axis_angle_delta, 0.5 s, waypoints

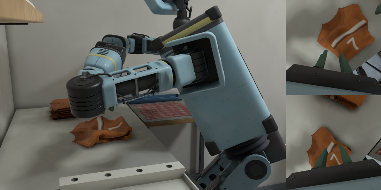R 472 -17 931, 13 5 -99, -38 -92 -10, 38. L 380 153 934, 19 -6 -98, -41 -91 -3, 38. Base. Camera -13 1209 1251, 23 -95 -23, -97 -23 -1

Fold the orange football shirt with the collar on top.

right position: 2.8 0.3 0.4; rotation: -0.09 -0.31 0.95 32.1
left position: 1.9 1.8 0.4; rotation: 0.00 -0.22 0.98 29.2
base: 0.0 0.0 0.0
